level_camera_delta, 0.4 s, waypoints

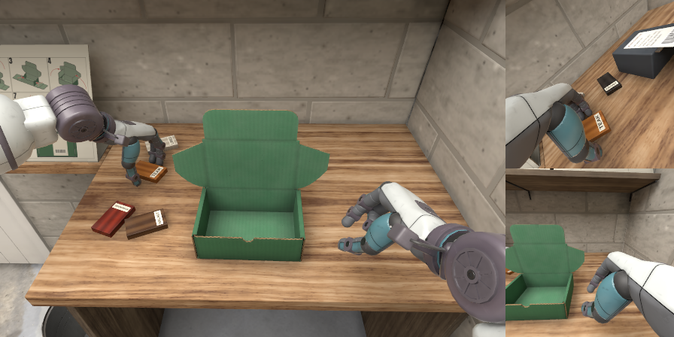R 159 435 346, -47 83 30, 33 -15 93, 11, tips 21 36 153, 23 80 155, 9 54 93. L -276 538 634, 0 100 0, -37 0 -93, 66, tips 21 -15 153, 30 -101 155, 6 -101 154. Base. Camera 1379, -1 65 76, 100 1 0

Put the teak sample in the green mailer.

R500500500t500500500i500500500m500501499 L500501500500500500478t501485498i500511499m500506499 B500500500
